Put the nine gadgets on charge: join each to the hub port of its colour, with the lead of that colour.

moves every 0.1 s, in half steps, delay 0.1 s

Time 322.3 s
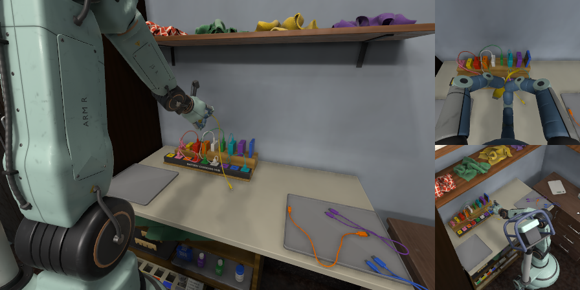C523 R485555444536548580573539444005t500485632i501502632m488508632e448474326

R428544527493484492500
R422550533492484491500
R418554542493484488500
R420556549493484488500
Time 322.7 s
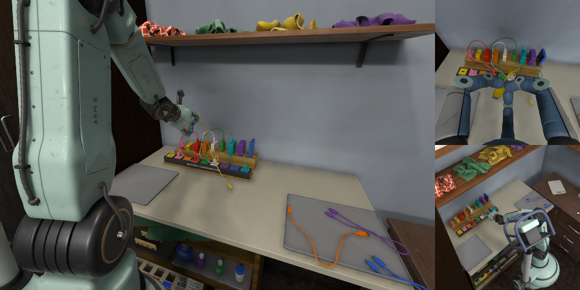C523 R470565449531550581581531450005t500485632i501502632m488508632e447476335

R424558556494484487500
R430556561496486486500
R431556567498490485500m503497498
R436556572498492485500
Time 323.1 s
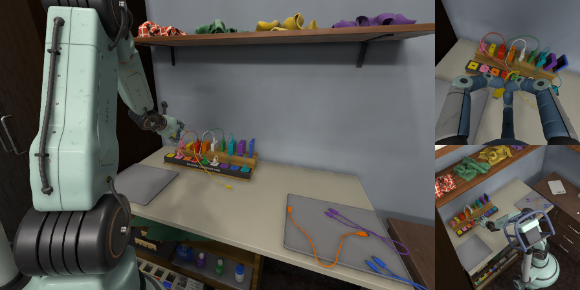C523 R453578462527551582589520458005t500485632i501502632m488508632e443482352

R439558577501492486500
R445556580503494486500
R454554582506498487500
R462548579509500488500
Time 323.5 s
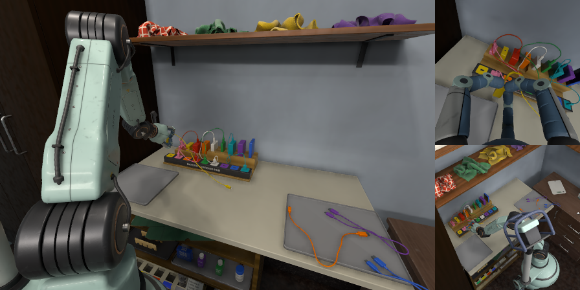C523 R439590479529548583592510462005t500485632i501502632m488508632e435495371

R471544576509500488500
R483538569508502490500
R492530561509504492500
R497522553510504494500
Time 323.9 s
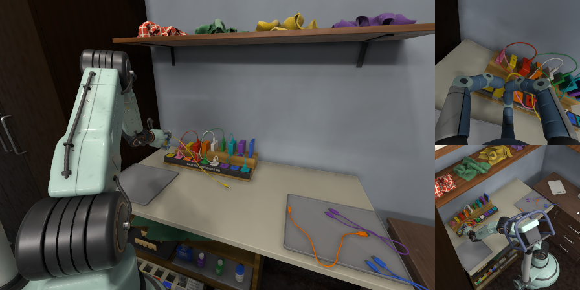C523 R433600495534541585592503461005t500485632i501502632m488508632e428512385

R504516545509504495500
R511510533506504499500
R510506524504502500500
R507504515503502498500
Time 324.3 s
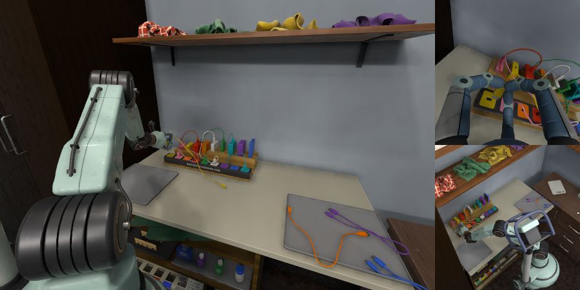C523 R433604505538535585591502458005t500485632i501502632m488508632e426522391

R504502507
hold
R500498500
hold
